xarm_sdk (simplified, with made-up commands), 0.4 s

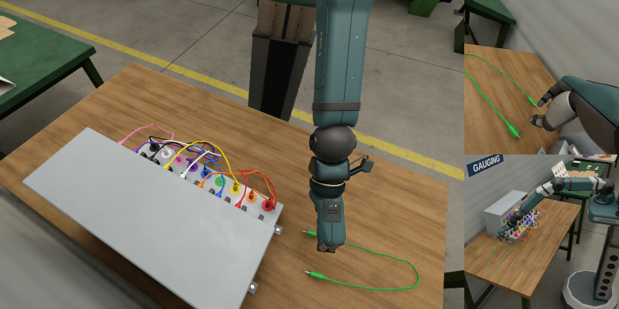R 742 281 911, 1 7 -100, 96 28 3, 11, tips 15 29 124, 16 66 125, 7 43 74. Camera 929 135 1447, -51 -20 -83, -35 94 -1
arm.set_servo_cartesian([741.9, 281.3, 911.4, 178.1, -3.7, 106.4])
arm.set_gripper_position(97)
arm.move_thumb(15.3, 28.7, 124.1)
arm.move_index(15.6, 65.7, 125.5)
arm.move_middle(6.6, 43.5, 73.8)

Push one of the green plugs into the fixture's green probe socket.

arm.set_servo_cartesian([742.6, 283.8, 875.3, 179.8, -10.6, 96.6])
arm.set_gripper_position(95)
arm.move_thumb(15.4, 28.5, 124.1)
arm.move_index(15.8, 65.2, 124.7)
arm.move_middle(6.6, 43.5, 73.9)
